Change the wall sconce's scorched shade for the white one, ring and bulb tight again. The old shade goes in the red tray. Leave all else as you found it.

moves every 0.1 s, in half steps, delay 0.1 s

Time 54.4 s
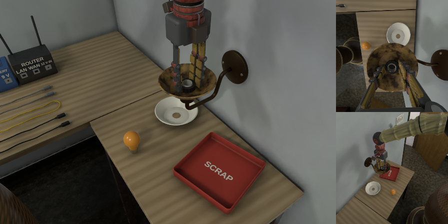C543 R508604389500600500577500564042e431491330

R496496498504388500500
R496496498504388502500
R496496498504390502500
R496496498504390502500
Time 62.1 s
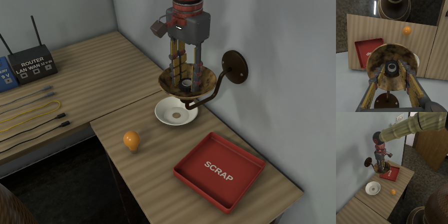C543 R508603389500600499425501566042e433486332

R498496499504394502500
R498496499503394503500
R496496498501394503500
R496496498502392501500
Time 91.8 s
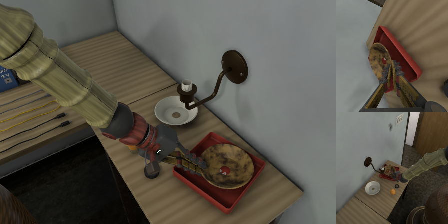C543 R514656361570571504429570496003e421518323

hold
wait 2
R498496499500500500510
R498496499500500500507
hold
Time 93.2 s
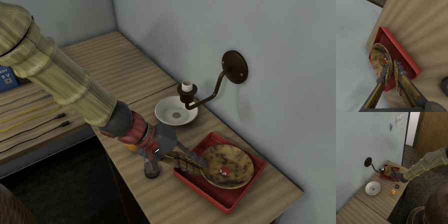C543 R512654361570571504429570496013e420517323

R450452515500494500500
R450460541500490500500
R450472566500484500500
R451480579500482500500
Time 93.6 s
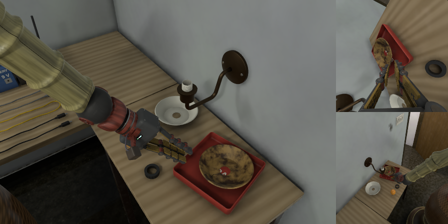C543 R501645367570571508430570492016e413509321

R450484581500482500500
R449490583501480503500
R447498582501480503500
R448504580502480501500
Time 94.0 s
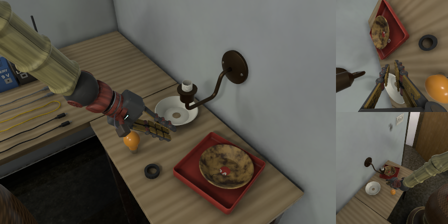C543 R491643386568571518431570482016e408507326

R448508580500478500500
R452510575500480500500
R457512569502482501500
R467508551502486501500
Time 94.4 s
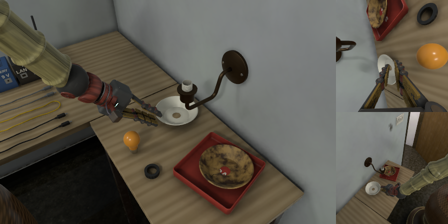C543 R480646403565571527434570472016e405509332

R478504532502490501500
R489500515
hold
hold
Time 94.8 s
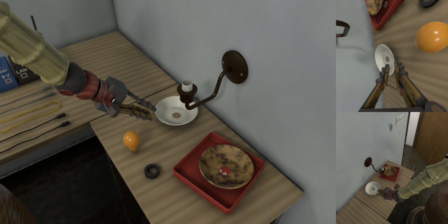C543 R476648409563571531436570469016e404512335

hold
hold
hold
R506508502e509510519
R512522507e519518532
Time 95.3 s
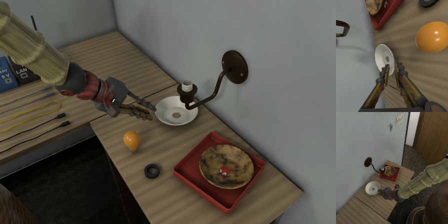C543 R477648410563571531436570469016e404512335

R518530510e525522539
R519528511e525522537
R516522509e523520532
R509518504e516518524
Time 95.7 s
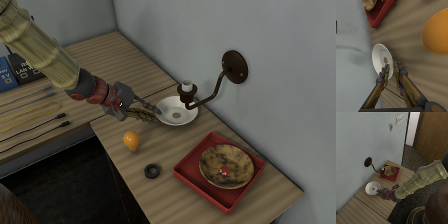C543 R481655412563572531436570469016e409515341

R504506502
hold
hold
R499496497500500500484
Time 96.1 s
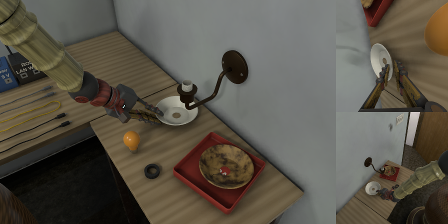C543 R482657413563571531436570469016e411517344

hold
hold
hold
hold
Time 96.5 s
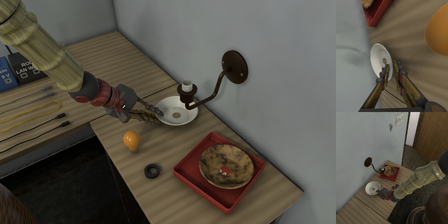C543 R482657413563571531436570469013e411517344

hold
hold
hold
hold
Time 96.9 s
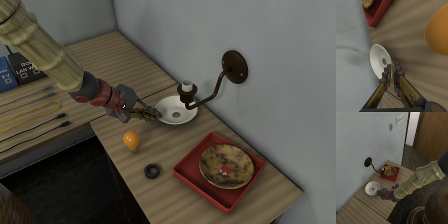C543 R482657413563571531436570469004e411517344

hold
hold
hold
R497474497
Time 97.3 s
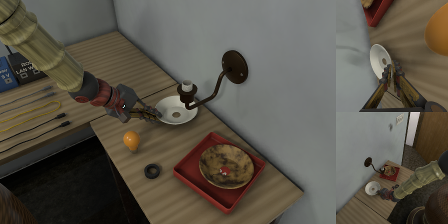C543 R482657413563571531436570469003e411517344

R497448497
R495420496500504500500
R492406492500508500500
R492396492500508500500
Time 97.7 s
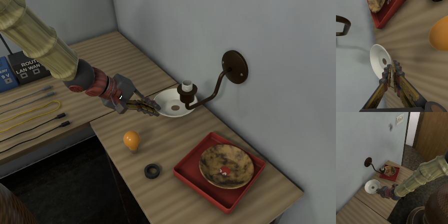C543 R481645412563572530435570470003e409510341

R492394492498508499500
R491394490498510499500
R491394490500510500500
R492394488501510498500
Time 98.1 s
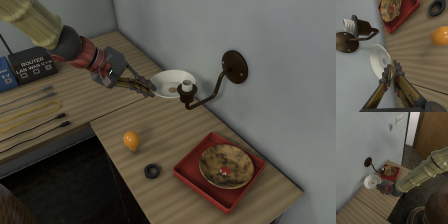C543 R479623411565572526433570474003e404493336

R494394482500510500500
R500396474500510500500
R507402464498510499500
R519422445498512499500
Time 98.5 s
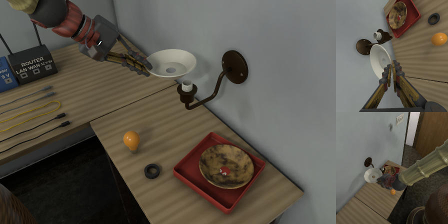C543 R479601407566572522432570479003e399478327

R531444428500512500500
R539470419501510498500
R540490421499508497500
R528510445498506499500
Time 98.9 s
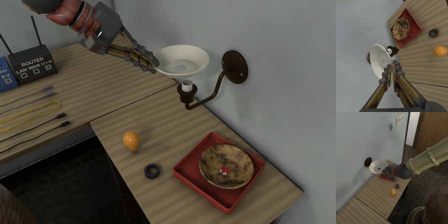C543 R486592392568572517430570483003e397471316

R514520473
R502516490
R497502497501502498500
hold
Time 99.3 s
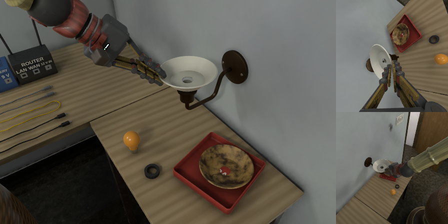C543 R489596387568572515430570485003e398472315

hold
hold
R501496498
hold
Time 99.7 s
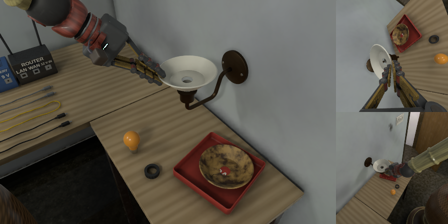C543 R489595386568571515430570485003e398472315

hold
R497496497
R495498496
R495500496
